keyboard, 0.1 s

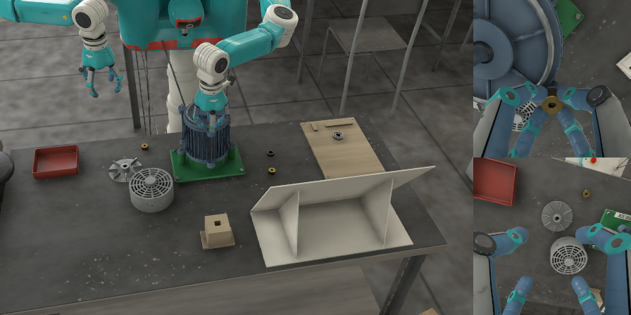R -336 817 1141, 0 100 1, 94 0 -33, 66, tips 0 -40 123, 39 0 123, 0 40 123, -40 0 123. L -39 898 1079, -1 100 0, 99 1 15, 17, tips 0 16 123, 16 0 123, 0 -15 123, -15 0 123. Base. Camera 1118, 2 69 73, 100 -4 0

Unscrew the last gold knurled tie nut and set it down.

L> e11 z3 thumb 0 2 0 index 2 0 0 middle 0 -2 0 ring -1 0 0
